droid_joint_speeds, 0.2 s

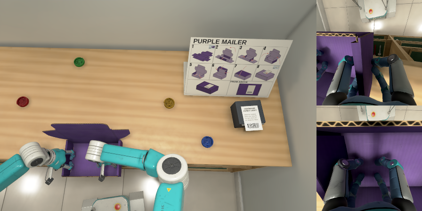R joints 57 33 -79 90 64 -74 34, 416 -131 835, 0 0 -100, 80 60 1, 40, tips 0 -27 123, 25 0 123, 0 26 123, -26 0 123. L joints 45 18 -55 80 55 -81 4, 429 42 844, -3 -23 -97, -60 78 -16, 14, tips 0 14 116, 13 0 117, 0 -13 117, -16 0 117. Torso joints 551. Base. Camera 275 -328 1845, 33 -5 -94, -14 -99 1

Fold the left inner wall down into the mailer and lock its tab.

[0.00, 0.00, 0.00, 0.00, 0.00, 0.00, 0.00, 0.68, 0.000, 0.000, 0.000, 0.000, 0.000, 0.000, 0.000, 0.000, 0.000, 0.000, 0.000, 0.000, 0.00, 0.00, 0.00, 0.00, 0.00, 0.00, 0.00, 1.00, 0.000, -0.005, -0.003, -0.018, 0.000, -0.017, 0.003, 0.016, -0.014, 0.006, 0.000, -0.004, 0.000, 0.000, 0.000, 0.00]
